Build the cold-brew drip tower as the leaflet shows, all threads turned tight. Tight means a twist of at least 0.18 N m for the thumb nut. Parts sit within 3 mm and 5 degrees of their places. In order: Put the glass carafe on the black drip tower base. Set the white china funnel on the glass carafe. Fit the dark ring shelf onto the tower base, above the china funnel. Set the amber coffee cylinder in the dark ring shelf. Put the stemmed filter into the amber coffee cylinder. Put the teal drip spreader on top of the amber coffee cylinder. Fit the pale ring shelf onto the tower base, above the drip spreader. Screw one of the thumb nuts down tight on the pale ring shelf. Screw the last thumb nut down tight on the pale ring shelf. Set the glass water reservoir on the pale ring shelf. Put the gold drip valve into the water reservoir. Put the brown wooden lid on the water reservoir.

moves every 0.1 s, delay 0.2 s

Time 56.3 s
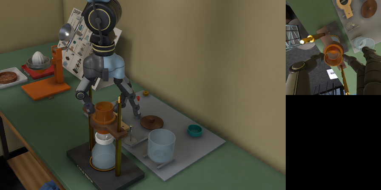C531 R480631452501600500598499518050t500462675i530596676m500535678r470594676e448450452

hold
hold
hold
R500500500500502500500t500504500m500493499
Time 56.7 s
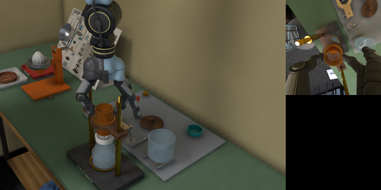C531 R480632452501600500598499518050t500462675i530596676m500535678r470594676e449451452

R500500500500503500500t500501500m500499500
Rt500499500m500501500
R500499500
R500495500500499500500t500499500m500501500
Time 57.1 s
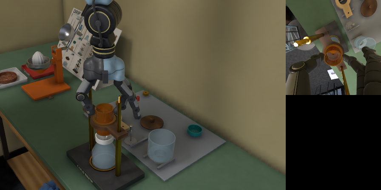C531 R480632452501600500599499515052t500461676i530596676m500536678r470594676e449451452

R500490500500497500500t500498500i500502499m500501500r500502499
R499483499t500495500i500505497m500505500r500506498
R499480499t500493500i500516491m500506500r500517491
R500485500t500495500i500518489r500520489
